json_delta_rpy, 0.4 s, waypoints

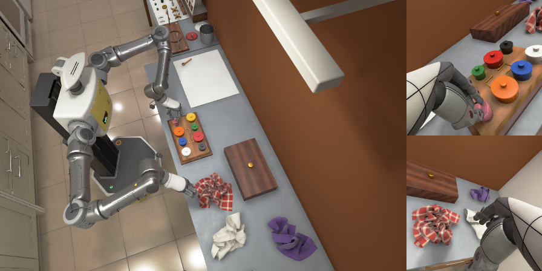R 577 -458 1116, 0 0 -100, 97 -26 0, 104, tips 9 -10 133, 25 112 135, 7 113 135, -11 113 131. L 500 28 933, -1 -21 -98, -100 5 0, 6, tips 16 -36 134, 26 -59 135, 7 -58 135, -12 -46 60. Base. Camera 723 -833 2366, -3 46 -89, 100 1 -3

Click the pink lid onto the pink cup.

{"right": {"position": {"x": -0.1, "y": 0.0, "z": 0.0}}, "left": {"position": {"x": 0.6, "y": -2.0, "z": -6.0}, "rotation": {"roll": 0.4, "pitch": -0.4, "yaw": 0.0}, "grip": 0.00, "thumb": {"thumb_x": -0.9, "thumb_y": -9.6, "thumb_z": -3.0}, "index": {"index_x": -1.4, "index_y": 3.0, "index_z": -1.1}, "middle": {"middle_x": -0.2, "middle_y": 6.6, "middle_z": -3.1}, "ring": {"ring_x": 0.0, "ring_y": 0.0, "ring_z": -0.1}}}
